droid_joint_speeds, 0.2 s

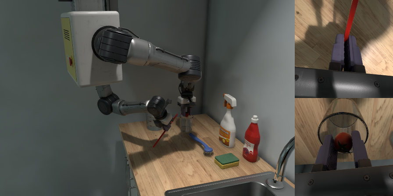R joints 72 -5 -116 53 -91 61 -20, 546 68 110, 0 0 -100, -99 12 0, 27. L joints 10 -1 -61 100 -25 -103 -104, 350 -43 110, 47 24 -85, 39 -92 -4, 5. Torso joints 618. Base. Camera -215 -1036 663, 40 86 -32, 91 -42 -2

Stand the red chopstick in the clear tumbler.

[-0.15, -0.08, -0.02, -0.26, -0.01, -0.07, -0.14, 0.73, 0.00, 0.00, 0.00, 0.00, 0.00, 0.00, 0.00, 0.94, 0.000, 0.000, 0.000, 0.00]
